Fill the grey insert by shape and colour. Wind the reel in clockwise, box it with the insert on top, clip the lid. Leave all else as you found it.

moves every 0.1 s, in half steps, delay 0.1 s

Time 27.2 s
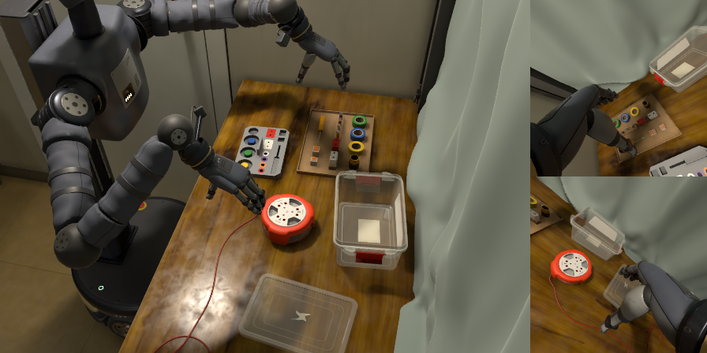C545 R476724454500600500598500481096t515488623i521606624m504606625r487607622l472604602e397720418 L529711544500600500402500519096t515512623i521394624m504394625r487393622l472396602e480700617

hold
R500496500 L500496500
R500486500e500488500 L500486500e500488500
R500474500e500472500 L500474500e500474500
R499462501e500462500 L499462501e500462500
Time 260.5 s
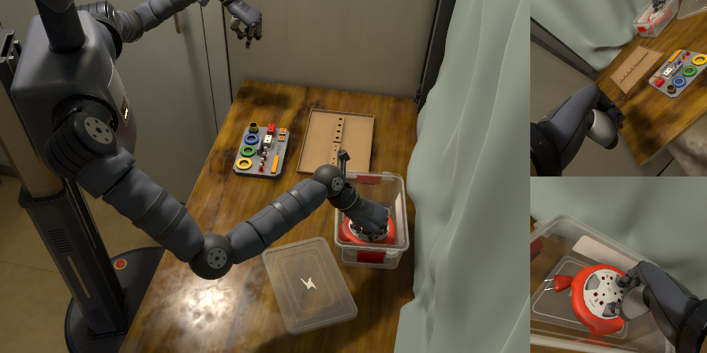C545 R556765461502599510597500475018t514524624i515569625m506545563r490543556l478542551e466723413 L478724613500600500410500543000t521456580i517453624m506457575r490460566l478462560e387711619

R500496500t501495500i500504500m500499503r500499502l500499501
R500488500t501496500m500499507r501497503l500500503
R499478499t500499500i500501500m500498507r500498506l500499504
R499468499t500501500m500500506r500499504l501497504
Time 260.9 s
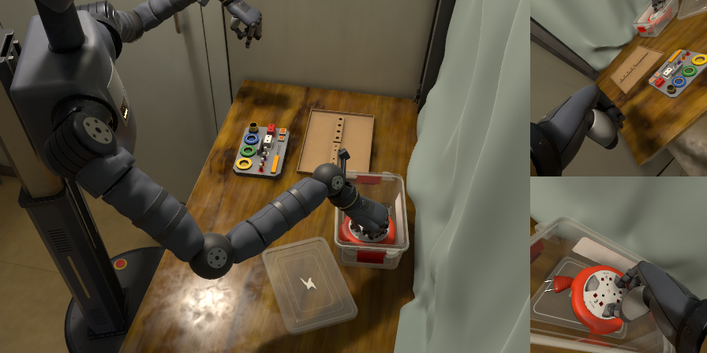C545 R556763461502599510597500475024t514520624i515573625m506544566r490541558l478541552e466723413 L478724613500600500410500543000t521456580i517453624m506457575r490460566l478462560e387711619

R500464500m500500502l501498505e510484492
R500476500m500500502r500500502
Rm500500502r500500502
Rr500500502l500500502
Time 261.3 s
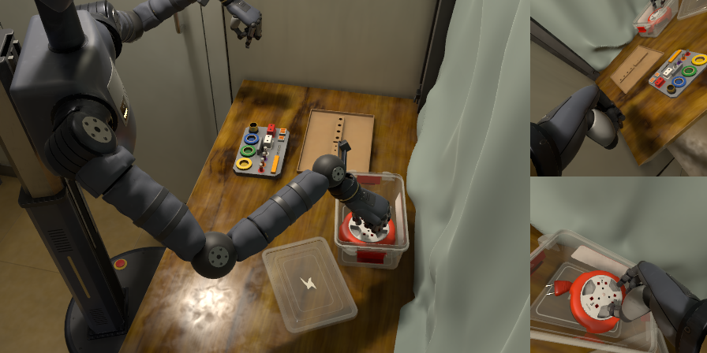C545 R556757461503599510597500475023t515521624i515573625m506543571r490540562l478539558e468720412 L478724613500600500410500543000t521456580i517453624m506457575r490460566l478462560e387711619

R500500500m500500502r500500502
R500496500t500495500i500504500r500500502
R499476501t500487500i500512500r500500502
R495456506500496500500t500485500i500514500m500501501l501500500
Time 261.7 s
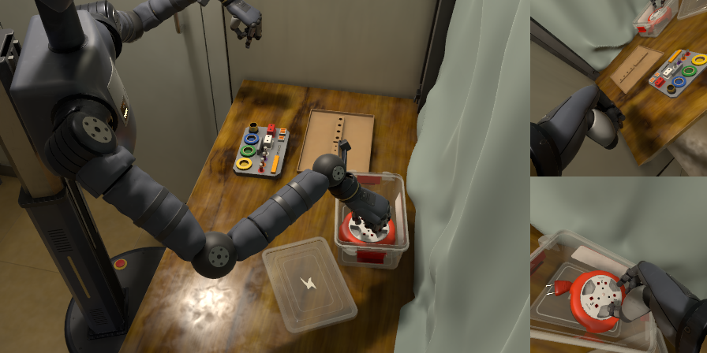C545 R555756461502599510597500475026t514518624i515575625m506543574r490540565l478539560e468720412 L478724613500600500410500543000t521456580i517453624m506457575r490460566l478462560e387711619

R483444522497486500500
R467442543497478500500
R455462559497470500500
R448488566499464501500
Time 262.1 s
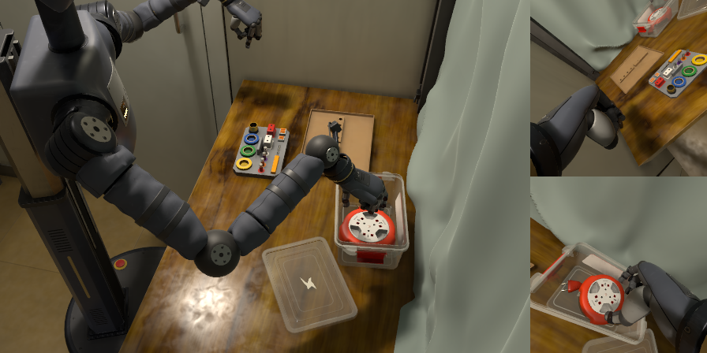C545 R550745468502600509599500487045t514505624i515588625m506544574r490540566l479539560e469718411 L478724613500600500410500543000t521456580i517453624m506457575r490460566l478462560e387711619

R447500568499462501500
R447500568499462501500
R447500571499464501500e503502508
R447500571499464499500
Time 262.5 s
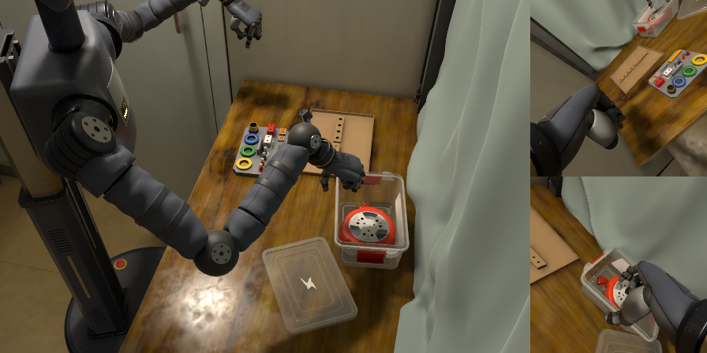C545 R539744483498600507599500516046t515505624i515588625m506544574r490540566l479539560e469719413 L478724613500600500410500543000t521456580i517453624m506457575r490460566l478462560e387711619

R445500569499462499500
R445500569499462501500
R447500568499464501500
R447500568499464499500
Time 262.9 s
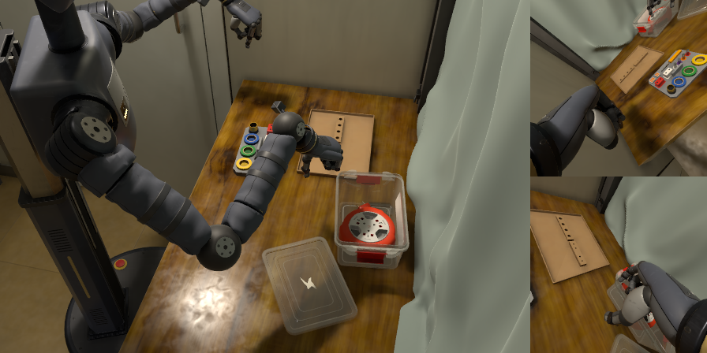C545 R527744498497600505590500543046t515505624i515588625m506544574r490540566l479539560e470720416 L478724613500600500410500543000t521456580i517453624m506457575r490460566l478462560e387711619

R447500568499462499500
R445498569499462499500
R445498569499464499500
R445500569500464500500
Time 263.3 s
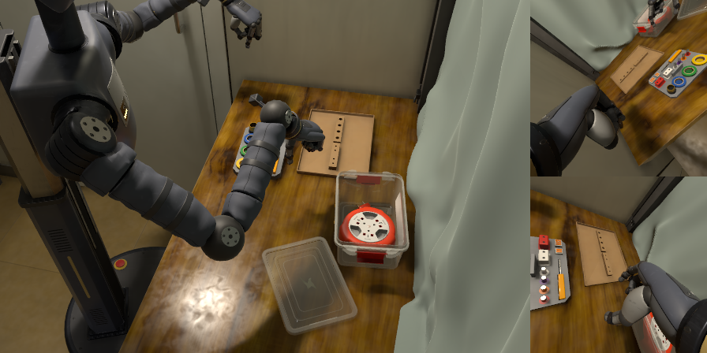C545 R515744513497600502575500566046t515505624i515588625m506544574r490540566l479539560e471721423 L478724613500600500410500543000t521456580i517453624m506457575r490460566l478462560e387711619

R447500568500464500500
R447500568499462499500
R445500569500462497500
R445500569500464497500
